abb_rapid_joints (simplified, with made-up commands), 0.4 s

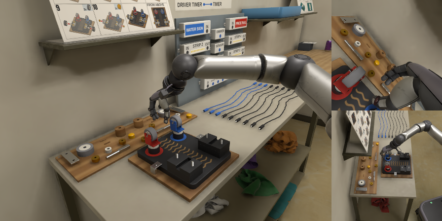R joints 119 69 68 98 -107 -69 51, 551 -327 114, -1 0 -100, 94 -34 -1, 33, tips 13 16 105, 19 62 106, 6 61 105, -8 34 55. Torso joints 702. Base. Camera 250 250 426, 40 -82 -40, -91 -42 -5
MoveAbsJ [119.0,69.2,67.7,97.9,-107.4,-69.3,50.8], v10, fine, tool0;
g_MoveTo 33.4;
Set_thumb [12.7,15.6,104.8];
Set_index [19.4,61.7,105.6];
Set_middle [5.6,61.5,105.3];
Set_ring [-8.1,34.0,55.1];
Set_torso [702.4];
Set_base [0.0,0.0,0.0];

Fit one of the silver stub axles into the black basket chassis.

MoveAbsJ [110.0,62.8,68.4,73.8,-100.9,-57.3,35.0], v300, fine, tool0;
g_MoveTo 17.7;
Set_thumb [13.3,28.5,102.3];
Set_index [19.4,52.9,104.1];
Set_middle [5.1,54.3,103.8];
Set_ring [-8.2,33.8,54.9];
Set_base [0.2,-0.2,0.0];
